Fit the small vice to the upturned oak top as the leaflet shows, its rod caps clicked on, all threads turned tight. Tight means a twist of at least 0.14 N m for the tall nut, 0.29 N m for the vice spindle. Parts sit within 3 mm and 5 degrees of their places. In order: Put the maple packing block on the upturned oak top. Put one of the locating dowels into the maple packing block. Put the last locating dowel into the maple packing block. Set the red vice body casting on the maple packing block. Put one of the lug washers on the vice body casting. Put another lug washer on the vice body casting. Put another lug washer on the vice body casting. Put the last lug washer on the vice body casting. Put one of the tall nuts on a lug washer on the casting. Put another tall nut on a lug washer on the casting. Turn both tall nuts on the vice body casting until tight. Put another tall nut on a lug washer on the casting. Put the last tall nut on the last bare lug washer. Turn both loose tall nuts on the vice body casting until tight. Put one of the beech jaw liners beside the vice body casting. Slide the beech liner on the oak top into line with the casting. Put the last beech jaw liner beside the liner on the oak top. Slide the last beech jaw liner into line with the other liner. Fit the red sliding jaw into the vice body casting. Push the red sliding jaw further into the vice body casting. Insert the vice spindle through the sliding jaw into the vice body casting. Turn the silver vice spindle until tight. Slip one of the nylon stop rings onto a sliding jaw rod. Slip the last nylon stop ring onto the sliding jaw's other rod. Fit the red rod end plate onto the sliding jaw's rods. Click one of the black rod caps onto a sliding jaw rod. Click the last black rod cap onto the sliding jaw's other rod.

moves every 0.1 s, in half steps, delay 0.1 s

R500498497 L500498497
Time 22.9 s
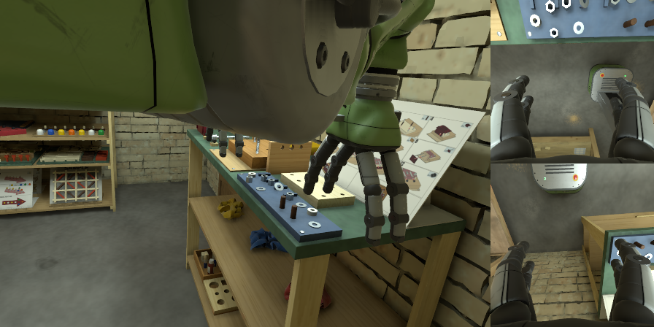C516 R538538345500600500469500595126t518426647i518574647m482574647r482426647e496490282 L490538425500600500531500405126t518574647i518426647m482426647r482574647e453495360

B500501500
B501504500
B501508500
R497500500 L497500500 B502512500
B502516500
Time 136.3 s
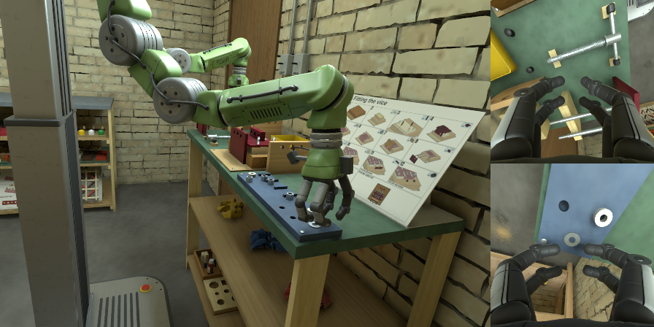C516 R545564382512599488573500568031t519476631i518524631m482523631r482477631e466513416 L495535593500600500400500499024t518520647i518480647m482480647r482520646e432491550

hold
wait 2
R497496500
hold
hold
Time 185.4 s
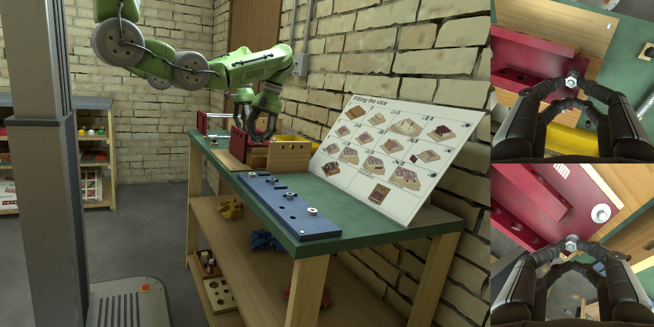C516 R515546490480598500587518455011t518485647i518512645m482504643r482493644e461498451 L505547535511599488446516582011t518512645i518485647m482495643r482505643e425505529

R498496499504486501500t500499500i500500499m500501500r500500499 L497496498498484503500t500501500i500499500m500499500r500501500
R504492498507448500500t500499500i500501500m500501500r500499500 L492494501494448511500t500501500i500499500r500501500e510504503
R511492498512410501500t500498500i500501500m500502500r500498500 L488494506493410520500t500501499i500498499m500498499r500502499
R516494499518390499500t500497500i500501500m500502500r500498500 L487496508496390529500t500501499i500497499m500498499
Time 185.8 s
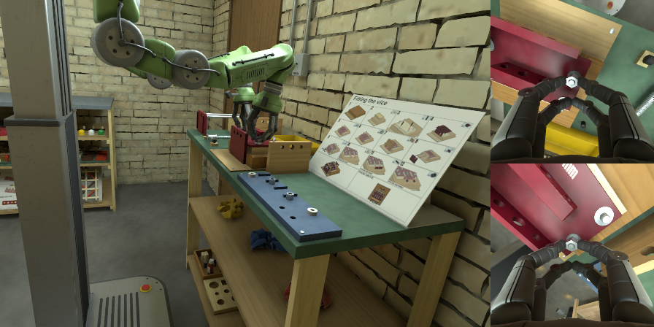C516 R515546490480598499594519471015t518484647i518515646m482506644r482492644e462496451 L505546535510599488432516572015t518515646i518483648m482493644r482507644e425505529

R514500501525388494500t500496500i500502499m500504500r500497500 L486498505500388537500t500502499i500496500m500497500r500503500
R510502503530388487500m500503500r500497500 L484498501506388539500
R509502504533388479500m500503500r500497500 L484496498509386539500e536448502
R507498508532388477500i500501501m500506502r500495502 L483496492513386532500i500499500m500495502r500506502
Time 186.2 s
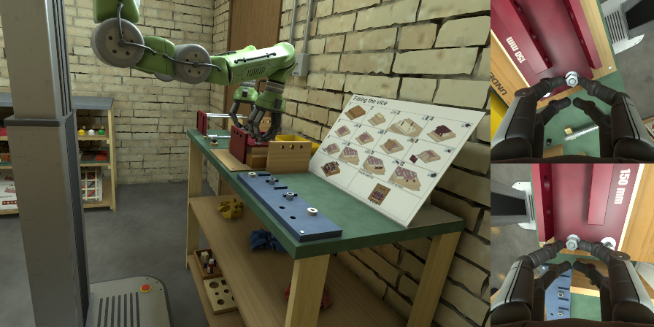C516 R519546491487599502580509559022t518480647i518517645m482509643r482489644e460495450 L501546536492599490401491490022t518517645i518480647m482490643r482510643e432493530

R506498509529388474500t500501499m500507502r500494502 L484496491514388525500t500501501i500500499m500493502r500507502
R503502512522388474500i500501501m500507502r500494502 L484502491512388517500i500501499m500493502r500507502
R499506514514396475500m500505502 L487506490510394510500t500501501m500495502r500505502
R497506510506434485500 L490506493506432505500m500496501
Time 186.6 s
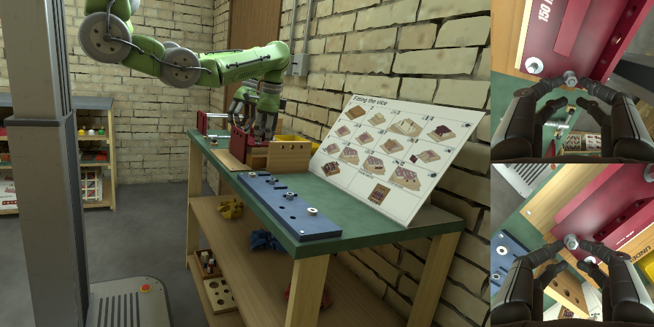C516 R521546493497599514521486597022t518481647i518518646m482515645r482484646e456497447 L499546535484598489435480427023t518518646i518480647m482485645r482515645e433487530

R498502503502476494500m500502501 Lt500501500r500502501
Ri500501501r500499501 L498498499500496500500
Lr500501500
hold
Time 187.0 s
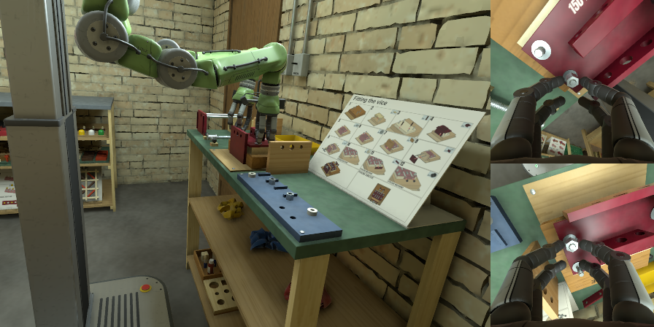C516 R520547495499599517490483598022t518481646i518519646m482518647r482482646e455497446 L498546534485598486461482410023t518519646i518480647m482481646r482518647e431486529

R498498499
Rt500502500i500497500m500497500r500503500 Lt500498500i500503500m500502500r500497500
R498498499500502500500t500504500i500494500m500495500r500505500 L497500500500502500500t500496500i500505500m500504500r500495500
R498498499500504500500t500504500m500495500r500505500 L499500502500504500500t500496500i500505500
R498498499502506501500t500504500i500494500m500495500r500506500 L500498500500508500500t500496500i500505500m500504500r500495500
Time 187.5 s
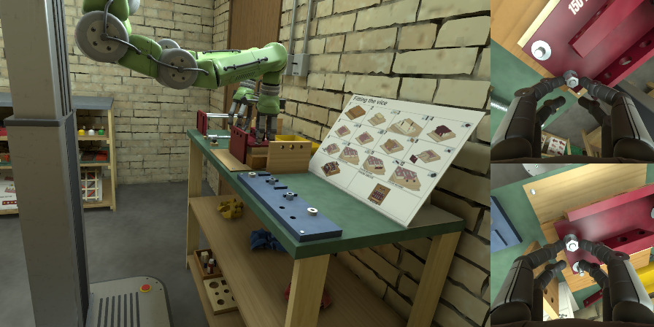C516 R521547495499599517491483598019t518483646i518517647m482517647r482483647e455497446 L498546534485598486460481410020t518518646i518482647m482482646r482517647e431486529

R497500498500508503500t500500501i500498499m500498500r500502500 L498498499498510499500t500498500i500505500m500504500r500496500e503510500
R498500496500514503500t500509496i500485493m500487494r500513494e500492500 L498500499500512497500t500501500i500501499m500504500e502512501
R498500496499524504500t500518491i500473486m500476487r500524487 L500500503498522499500t500496498i500509496m500505498r500494497
R497498490493554512500t500521489i500469483m500473484r500527484 L504500505495556496500t500486494i500521490m500517492r500482491
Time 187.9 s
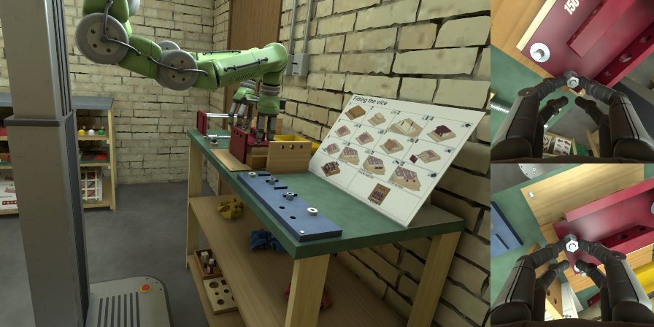C516 R521547494499599517498483599014t518484647i518515647m482511646r482489646e455497446 L498547534485598487454481413016t518516647i518484647m482487646r482512647e431487529

R497500488487586520500i500471485m500480489r500520489 L507502508490588493500t500477489i500531483m500527484r500472483
R495498486479604524500t500519491i500470484m500480489r500520489 L510500507489604484500t500477489i500533482m500525485r500475485
R491496488474608525500t500520491i500471485e520492513 L511500506486608475500m500523487e490544500
R488496489468608523500 L510500503487608468500i500531484m500522488r500479488
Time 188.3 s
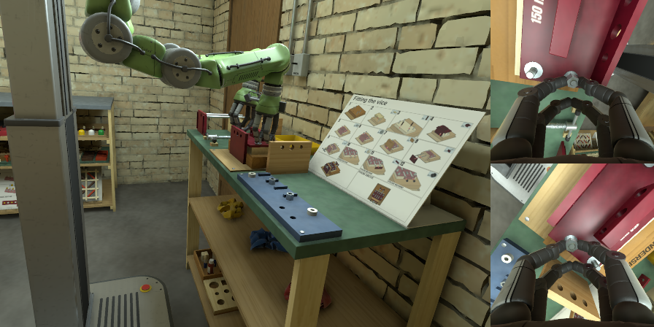C516 R520548492494599510551495586011t518486646i518513646m482505643r482495643e457497448 L500547536484598490415481451012t518514646i518486646m482494643r482504642e433490530

R486494492467606521500i500473486 L510498500489606464500i500530484m500521488
R485494494470606513500t500520490i500474487m500481490r500519490 L510498497494608461500t500480491m500520489r500480489
R481494496477606508500t500520491i500476489m500482491r500518491e510498507 L510496493499608462500e483528500
R480494497482608504500t500519490i500478490m500483491r500517491 L508494489504608468500t500483492i500530484m500519490r500481490
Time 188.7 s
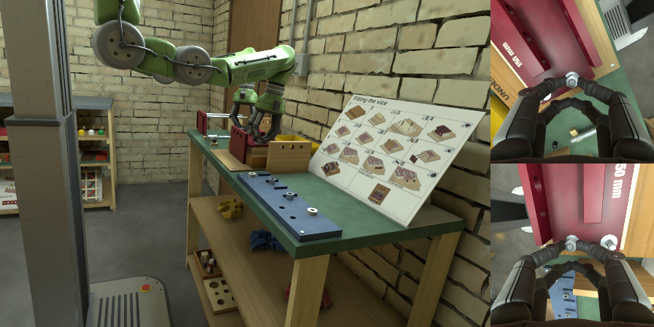C516 R517547490482598497597518512011t518485647i518512645m482505643r482495643e463495452 L503547536504599488408508538011t518512645i518485647m482494643r482504643e426502529

R480494500486602502500t501519491m500484491r500516491 L510494487506600475500i500529484m500518490r500482490
R486496502493564500500t501518491i500479491m500485492r500515492 L504496491505564486500t500485493i500529485m500517491r500483491
R493496500497524500500i500480491 L500498493501526496500i500528485r500484491
Rt500517492i500480492m500486493r500514493 L498498496t500486494m500516491
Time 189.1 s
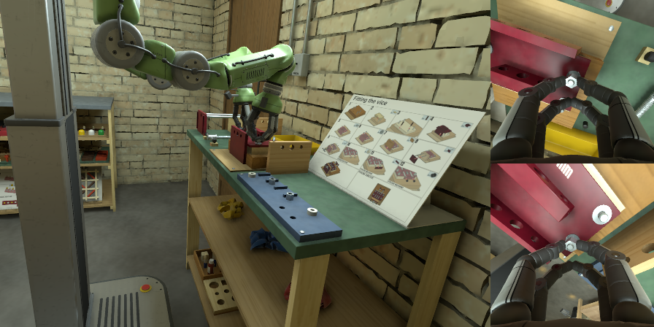C516 R515547490480598500588518456011t519485647i518512645m482505643r482495643e461498451 L505547535511599488444516581011t518512645i518485647m482494643r482504643e425505529

R497498500502498501500 Lm500516492
Ri500481492
hold
Rt500513494i500486495m500490495r500510495 L497498498500498500500t500490496i500522490m500512494r500488494
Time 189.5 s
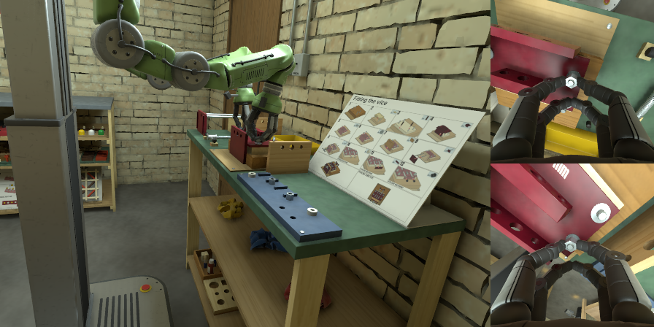C516 R515547490480598500587518454011t519485647i518512645m482505643r482495644e461498451 L505547535511599487446516582011t518512645i518485647m482493643r482504643e425505529

R497496500502494501500t500504498i500495498m500496498r500504498 L497496498500494500500t500496499i500508497m500504498r500496498
R498494499504484501500t500499500i500501500m500501500r500499500 L496496499498484503500t500501500i500499500m500499500r500501500
R504492498507448500500t500499500m500501500r500499500 L493494502494448511500t500501500i500499500m500499500r500501500
R511492498512410501500t500498500i500501500m500502500r500498500 L488492506493410520500t500501500i500498500m500499500r500502500
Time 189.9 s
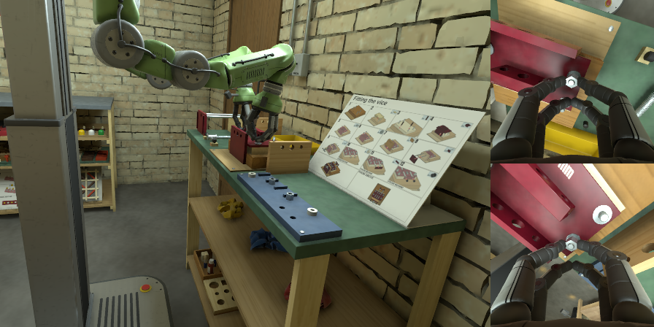C516 R515546490480598500591519463015t519484647i518515646m482507644r482493644e462498451 L505546535510599488438516577015t518514646i518484648m482492644r482505643e425504529

R514494501518390499500t500497500i500501500m500502500r500498500 L485494506496392529500t500501500i500498500m500498500r500502500
R513498502525386494500t500496500i500502499m500503500r500497500 L485498506498388536500t500502499i500497500m500497500r500503500
R512502501530388487500t500498500m500503500r500497500e484500485 L486498502506386539500i500497499e522470504
R512500504533388479500 L484496498511386538500
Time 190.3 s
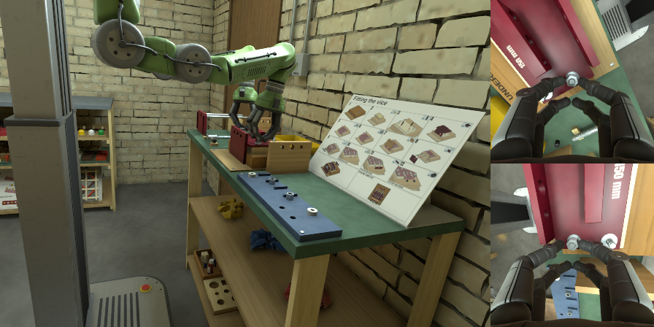C516 R518546491485599501586512550021t519480647i518517646m482510644r482490644e462494451 L502546537494599489400494500020t518517645i518481648m482489644r482508643e430495530

R507500508532388477500i500501500m500506501r500494501 L485496494513388532500t500501500i500499499m500495501r500507501
R504498511529388474500i500501501m500507502r500493502 L484496491514388525500t501501501m500494502r500508502
R503502512522388474500i500501501m500507502r500493502 L484502488512386517500i500501500m500494502r500508502
R500506513514396475500i500501501m500505502e484500491 L488506489510394510500t501501501m500496502r500506502e494488501
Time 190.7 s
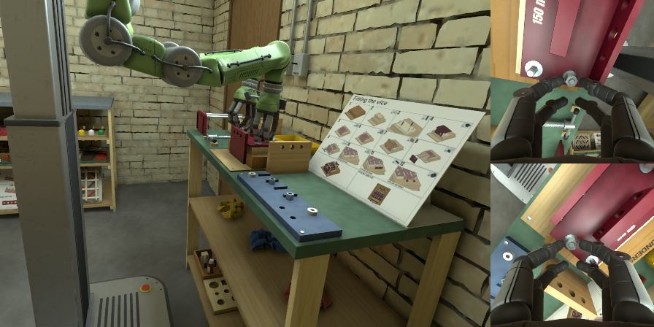C516 R520546493496599513531489594022t519480647i518518646m482515645r482485645e457496447 L499546535484598489428481433022t518518646i518480647m482485645r482514645e433488530

R497506510506434485500e492498497 L492506494506434505500m500497501e492498501
R498504503502476494500e498498499 L496502499502476501500e497502500
L497502500500496500500t500501500
R498498499m500501500r500499501 L498500499
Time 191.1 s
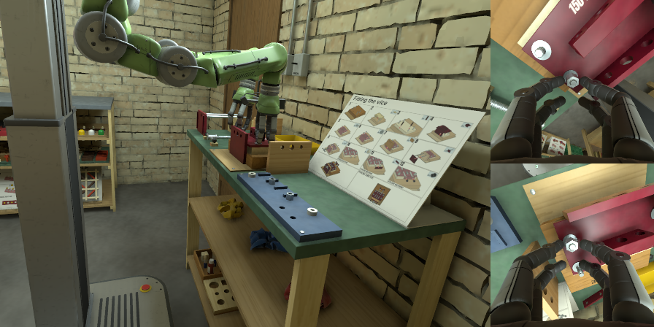C516 R521547495499599517490483598023t519480647i518519647m482518646r482482646e455496446 L498547534485598487460482410022t519519646i518480647m482481646r482518646e431486529

R498498499500500500500
hold
hold
R497498498500502500500t500504500i500497500m500497500r500503500 L498496499500502500500t500498500i500503500m500503500r500498500
R497498498500504500500t500506500i500495500m500495500r500506500 L500496497500506500500t500496500i500506500m500505500r500496500
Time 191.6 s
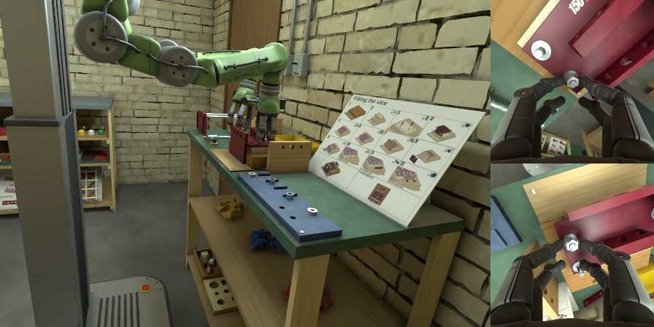C516 R521547495499599517491483598022t519481647i518519647m482519646r482481647e454496446 L498547534485598487460482410023t519519646i518481647m482481647r482518646e431486529

R497498498500506500500t500506500i500495500 L500498500500508500500t500496500
R498498499500510503500t500506500i500495500m500495500r500506500 L499498502500510500500t500496500i500506500m500505500r500496500
R497498498500514503500t500502499i500498499m500499500r500502499 L499498502498514499500t500496500i500500499m500504500r500496500
R498500496499522504500t500511495i500486494m500488495r500513494 L500500500497522498500t500496499i500508497m500505498r500495498
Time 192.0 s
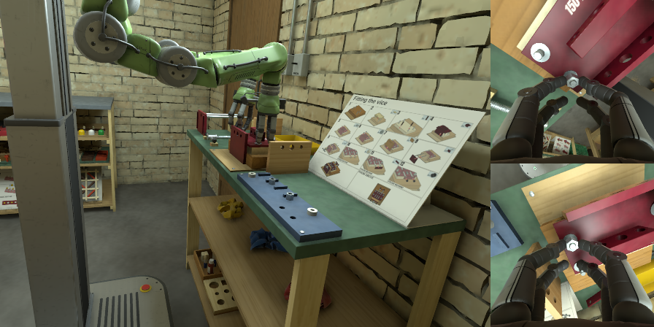C516 R521547494499599517496483599015t519485648i518516647m482514647r482487647e454496446 L498546534484598487455482413016t519515647i518484648m482486647r482514646e432486529

R496502492493554512500t500518491i500475488m500478489r500523488 L505500504495554496500t500488494i500522490m500518491r500483492
R496500489487588520500t500519491i500474487m500477488r500522488 L507500508490588493500t500480490i500533482m500528484r500473485
R494500488479604524500m500484492r500516492 L510502507488604483500t500480490i500533482m500524486
R491498488474606525500i500476489r500515493e519492514 L511500506486608475500m500520489e490544500
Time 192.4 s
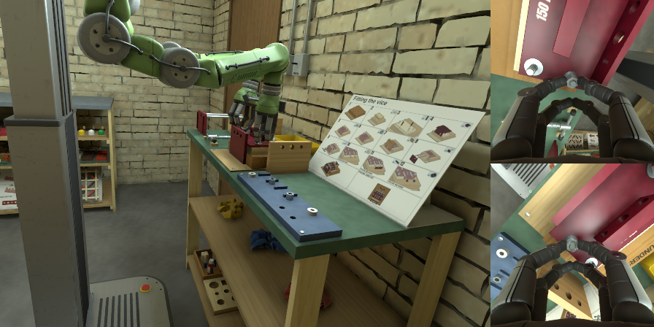C516 R520547492495599511542492590011t518487646i518514646m482506643r482496643e456497447 L500547536483598490420480443012t519514646i518486646m482495643r482506643e434488530

R488496489469608522500t500517492i500478490m500486493r500514493e534480525 L510500503487608468500i500530484r500480489e491532498
R486494492467608521500 L510498500489608464500r500481490
R485494494472606514500i500479491m500487493r500513493 L511496496494608461500t499481491i500530485m500519490
R482494497477606508500t500517493i500480492m500487494r500512494 L510496493499608462500t499482491
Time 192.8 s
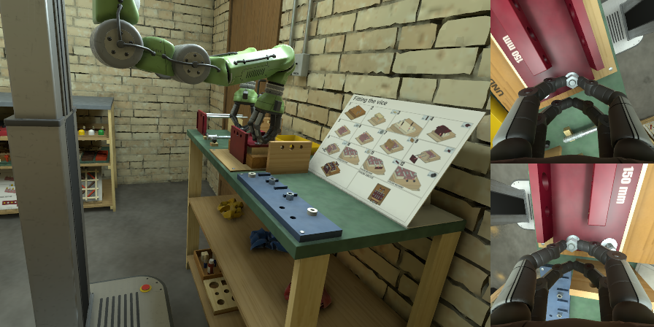C516 R517547490482598498596518523011t518486647i518513645m482506643r482496643e462494452 L503547536501599489404504529011t519513645i518486647m482496643r482506643e427498529

R481494498480608503500t500517493i500481493 L510494490501608468500m500518490
R483496500484600501500m500488494 L510496487505600476500t500483492r500482490
R487498500493564500500t500516493i500482493m500489495r500511495 L506496489505564486500
Rt500514493i500484494m500490496r500509496 L502496494502524494500t501485494i500530484m500517491r500483491
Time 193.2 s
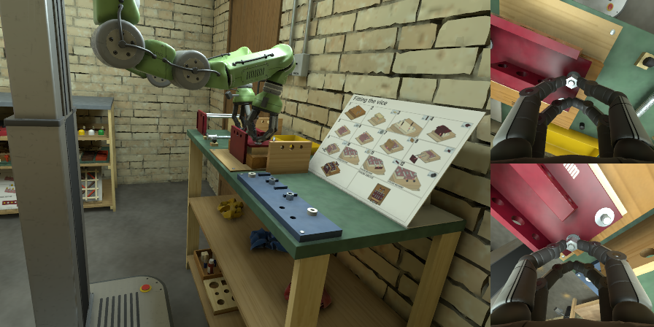C516 R515546490480598499590518459011t518486647i518513646m482507644r482496643e462497452 L505547535510599488442516580011t518512645i518486648m482496643r482506643e425503529

Ri500485494m500491496r500508496
R498498499500500503500t500513494i500486495m500492497r500507497 L498498496
Ri500487496m500493497r500506497 Li500529484m500516491e513522502
Li500528485r500484492e513522502
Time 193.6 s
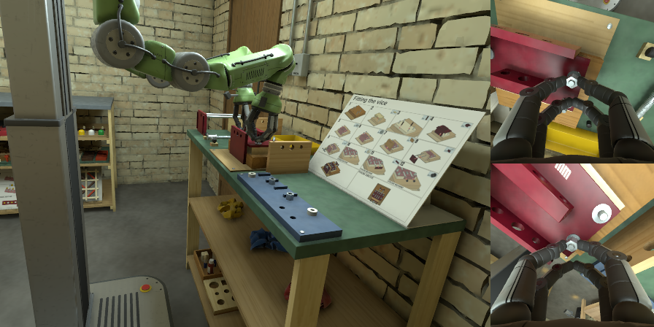C516 R514546491480598500587518455012t518486647i518514646m482507644r482495644e462498451 L505547535511599488446516583011t519513645i518486648m482495643r482506643e425503529

Le512518501
Lt500486494m500515492e510516503
Le510516503
R497498498500498500500t500510496i499490497m500494498r500505498 Lt500489495i500522489m500512494r500488494e510516503
R497498498501496498500t500503499i500496499m500498499r500502499 L497498498499496502500t500496499i500508497m500504498r500496498
R500496497503486500500t500499500i500501500m500501500r500499500 L496496499498484503500t500501500i500499500m500499500r500501500
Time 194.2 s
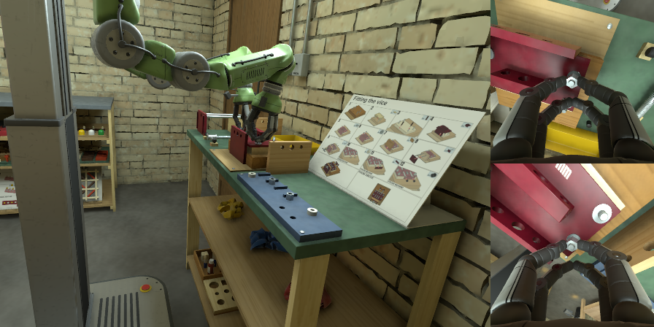C516 R514546490480598500588518456012t518486647i518514646m482507644r482495644e462498451 L505547535511599488446516582012t519513645i518486648m482495643r482506643e425504529

R505494496506448502500t500499500i500501500m500501500r500499500e511472506 L493494502494448511500t500501500i500499500m500499500r500501500e510506503
R511490498512410501500t500498500i500501500m500502500r500498500 L488492506493410520500t500501500i500498500m500498500r500502500
R514492501518392499500t500498500i500502500m500502500r500498500 L487494508496390529500t500501500i500498500m500498500r500502500
R514498501525388494500t500495499i500504499m500506500r500493500 L486498505500388537500t500502499i500496500m500497500r500503500
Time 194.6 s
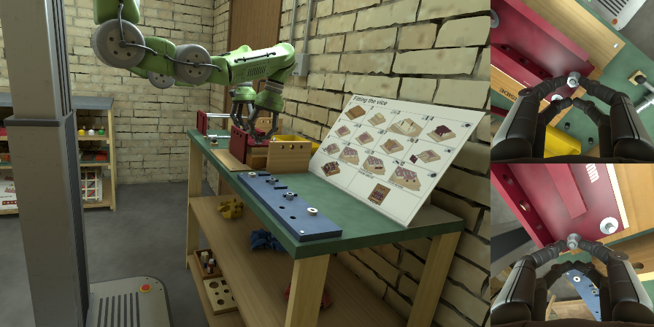C516 R516545490480598497598520500017t518484648i518517647m482509644r482493644e463494452 L504546536506599488414511549017t519516646i518484648m482493644r482508644e426504529

R513502502530388487500t500497499i500505499m500508501r500491501 L486498502506388539500
R509502504533388482500i500503500m500508502r500491502e476508479 L484496498511388538500t500502500i500497500m500495501r500504501e522468501
R507498508532388477500i500500501r500493503 L483494492513386532500i500498499m500493502r500506502
R506498509529388472500m500503501r500496502 L486494492515386526500i500500499m500492502r500506502
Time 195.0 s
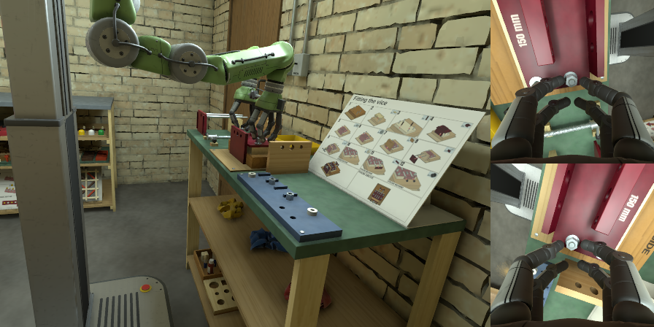C516 R519546491490599506566502575025t518480647i518521646m482517646r482484645e460494450 L501546536487599490406485470023t519518646i518480648m482489644r482512644e432494530

R503502512523388472500 L486502489514386518500t500500501r500506502
R498508513514396478500r500499500 L486508489510396510500m500496501
R497506510506434485500r500499500e496504499 L490508493506432505500t500501501m500497501e487482500
R499502504502476494500m500501500
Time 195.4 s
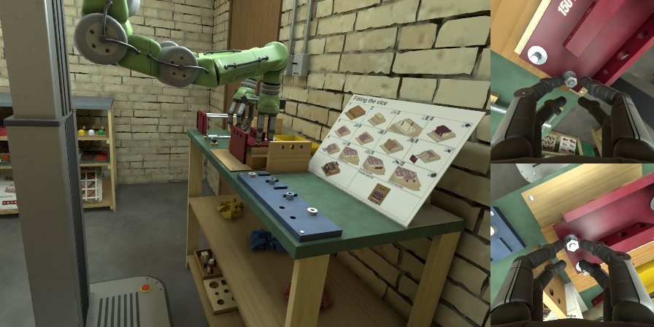C516 R520547495499599517492483598023t518480647i518520647m482519646r482482647e455496446 L498546534484598487459481411023t519519647i518480647m482482646r482518646e431486529

hold
R497500498500500500500 Lr500501500
hold
hold
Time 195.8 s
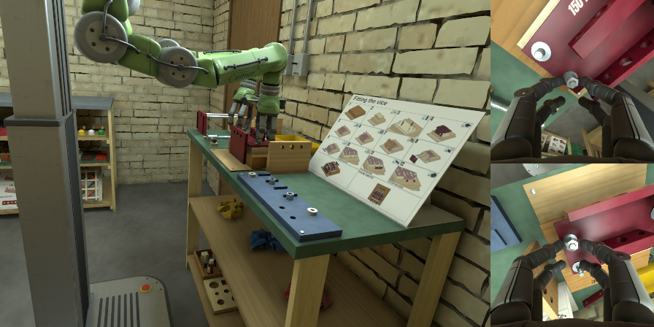C516 R521547495499599517490483598023t518480647i518520647m482519646r482481647e454496446 L498547534484598487460482410023t519519647i518480647m482481646r482519646e432486529

hold
hold
R498500499500502500500t500505500i500495500m500496500r500505500 Lt500494499i500506499m500505500r500496500
R498500499500504500500 L497500500498504499500
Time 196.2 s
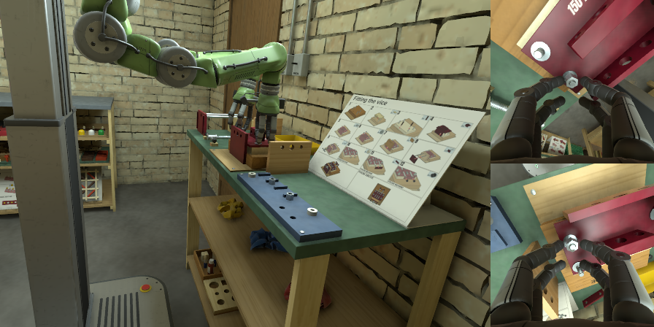C516 R520547495499599517490483598023t518480647i518520647m482519646r482481647e454496446 L498547534484598487460482410023t519519647i518480647m482481646r482519646e431486529

R500500497499508502500t500505500i500495500m500496500r500505500 L497500500498508499500t500494500i500506500r500496500
R500498497500510503500t500505500i500494500m500496500r500505500 L497498500498510499500t500496500i500501500m500505500r500496500
R498498499500512503500t500500499i500499500m500496500 L500498500500512500500t500501500r500496500
R498498496499522504500t500501499i500498499m500498500r500501500 L500500503498522499500t500496498i500509497m500505498r500495498
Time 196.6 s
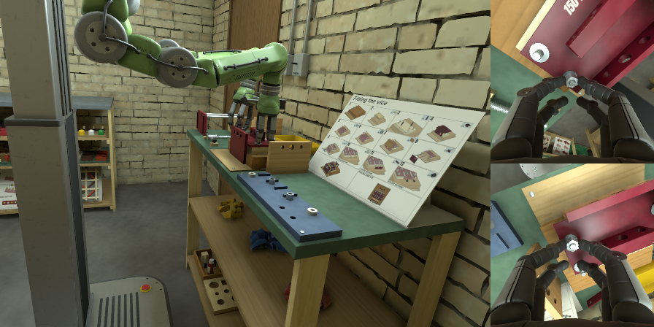C516 R520547494499599517498483599015t518485647i518516648m482514646r482488647e455497446 L498546534484598487454481414016t519514647i518483647m482488647r482514646e432486529

R498500493493554512500t500510496i500485494m500489496r500512495e506494505 L504500505495554496500t500487494i500522491m500516492r500483492
R497502488487588520500t500519492i500474487m500479489r500522488 L508500509490588493500t500479490i500531484m500526485r500475486
R495500486479604524500t500522489i500469483m500474485r500527484 L511502508488606483500r500478488
R492498487474606525500t500520490i500472485m500481489r500519489 L511502506485608474500i500529485m500518490r500482490
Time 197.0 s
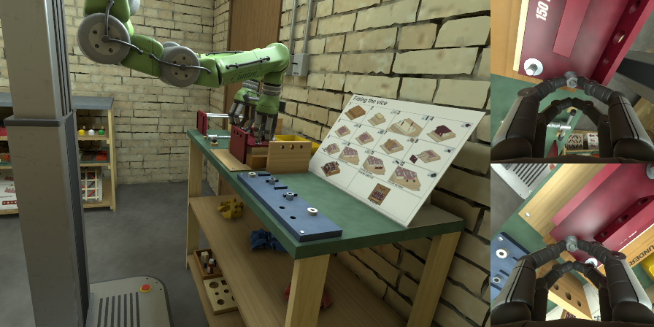C516 R520547492495599512543492590012t518486646i518514647m482507643r482496643e456496447 L500547536483598490420480444012t519513646i518486646m482495643r482506643e434488530

R490496490469606522500t500519491i500474487m500483491r500517491 L510500503487606468500t500481491i500527487m500517491r500483491
R486494492466608519500i500475488m500484492r500516492e529478524 L511498498490608463500i500526487m500516492r500484492e473554500
R485494494470608513500t500519491i500476489 L511496496494608461500
R482494494477608508500t500519491i500477490m500485492r500515492 L510496493497606463500t500483492i500526487m500515492r500485492
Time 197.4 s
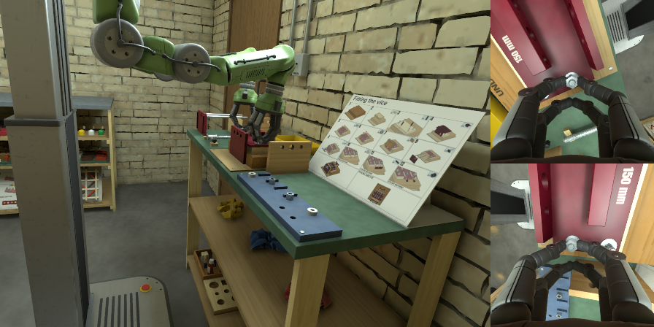C516 R517547490482598497596518522011t518485647i518512645m482506643r482496643e463493452 L503548536501599489404504529011t519512646i518485647m482495643r482506643e427500529

R481494498482608504500t501518492i500479491m500486493 L511494488503608470500
R481496498486600502500r500514493 L510494487506602475500t500484493r500485493
R487496500493562500500i500480492m500487494r500513493 L506496489505564486500t499485494r500486493
R493498500497522500500t500517492i500481492r500512494 Lm500514493
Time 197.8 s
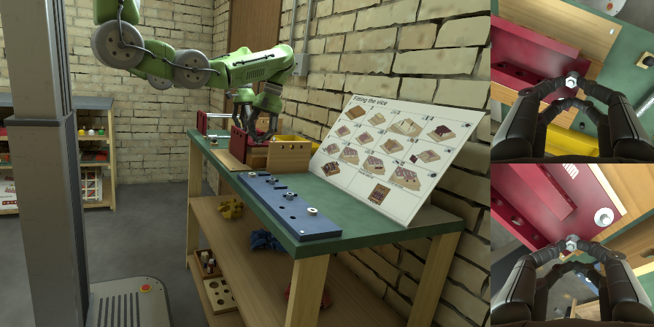C516 R515547490480598500588518457011t519485647i518513645m482507643r482496643e461498451 L505547535510599488444516582011t519512645i518485647m482495643r482506643e425505529

Rm500488494 L499498494498504499500
Rt499516493i500482493m500489495r500511495
Lt500485494i500525487m500513493r500487493
Rt500512495i500487495m500492496r500508496 Lt500489496i500519491m500510495r500490495
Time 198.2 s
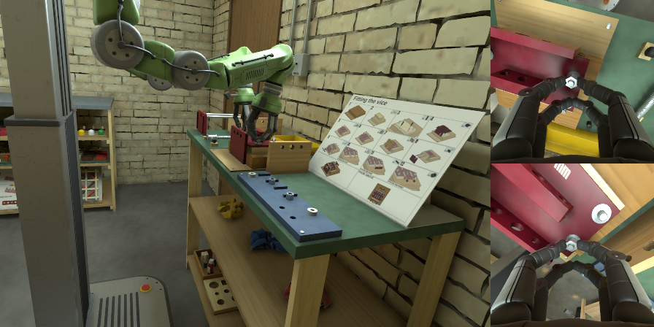C516 R514546490480598500588518455012t518486647i518513646m482507644r482496644e461498451 L505547535510599487446516583011t518512646i518485647m482495643r482506643e425505529

R497498498502496501500t500504499i500495499m500497499r500503499 L498498496500494500500t500496499i500507498m500504499r500496499
R500496497504484501500t500499500i500501500m500501500r500499500 L497496498498484503500t500501500i500499500m500499500r500501500e503502500
R505492496507446500500t500499500m500501500r500499500 L493494502494446511500t500501500i500499500m500499500r500501500
R511490498512408501500t500498500i500501500m500502500r500498500 L491492506493408520500t500501499i500498499m500498499r500502499
R513492500518390499500t500498500i500501500m500502500r500498500e508466506 L488494506496390529500t500501500i500497500m500498500r500502500e506480502
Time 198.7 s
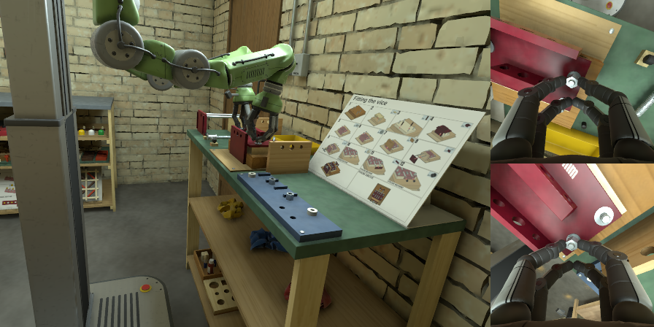C516 R515546490480598499594519471015t519484648i518515646m482508644r482494644e462496451 L505546535509599488433515572016t518515647i518484648m482494644r482508644e426505529

R512498501525388494500t500496499i500503499m500505500r500493500 L486496505500388537500t500502499i500496500m500497500r500503500
R512502504530388487500t500497499i500503499m500507501r500491501 L486496502506386539500m500497500
R511502506533388482500i500504500m500507502r500491502 L484496498511386538500r500502500
R508498506532388477500i500501501m500506502r500493502e471510476 L483496492513388532500m500494501r500505501e520466500
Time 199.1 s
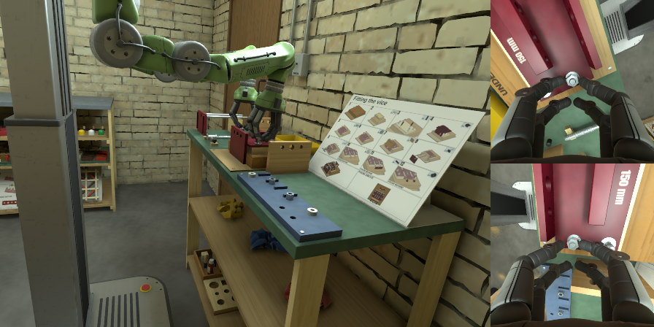C516 R519546491487599502580509559022t519480647i518519646m482514644r482487644e460493450 L502546536492599490401491490022t518518646i518480647m482491643r482511643e432493530

R504498508529388472500 L484496491514388525500i500500499m500493502r500506502
R502504514522388474500t500501500r500497501 L486502489512388517500t501501501i500501499m500493503r500507503
R499508514515396476500 L486508489512394511500m500495502
R498508509506434485500m500501501 L490508493506432505500
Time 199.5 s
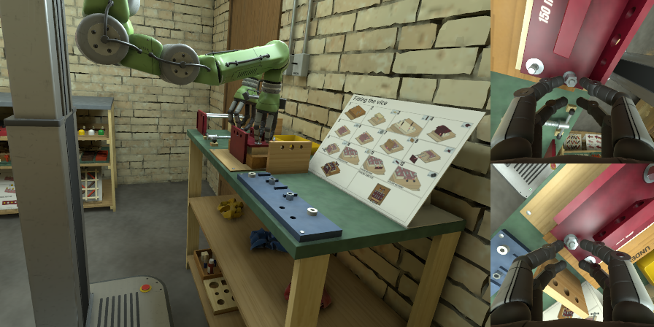C516 R520546493497599514520487597023t519480647i518519647m482518646r482482646e455495447 L499545535483598489435481427022t518518646i518480647m482485645r482516645e433489529

L495504496502474501500m500498500
R500500500500496500500 Lr500501500
R498498499500500500500 Lm500499500
hold
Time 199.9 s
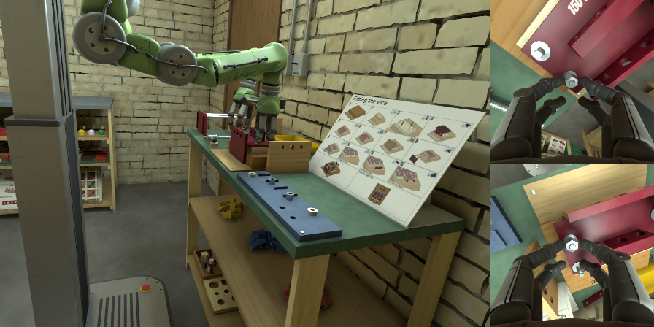C516 R521547495499599517490483598022t519481647i518519647m482519647r482481646e455495446 L498547534485598487460482410023t519519647i518480647m482482646r482518646e431488529

L497498500
hold
hold
R498500499500502500500t500505500i500495500m500494500r500504500 L498498499500502500500t500495500i500505500m500504501r500496500
R498500499500504500500 L498500499500504500500
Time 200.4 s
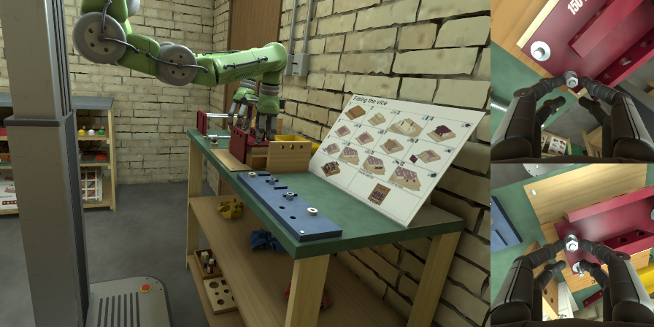C516 R520547495499599517490483598022t519481647i518519647m482519647r482481646e454495446 L498547534485598487460482410023t519519647i518480647m482481646r482519646e431488529

R498500499502506501500t500505500i500495500m500494500r500505500 L500500500500506500500t500495500i500505500r500496500
R498498499500510503500t500499500i500495500m500495500r500505500 L499498502498508499500t500496500i500500499m500506500r500495500
R498498496500514503500t500502499i500498499m500498499r500501500 L499498502498514499500t500499499i500502499m500502499r500499500
R498500496498522503500t500511496i500485494m500486494r500512495 L499500502498524499500t500490496i500515494m500514494r500487495
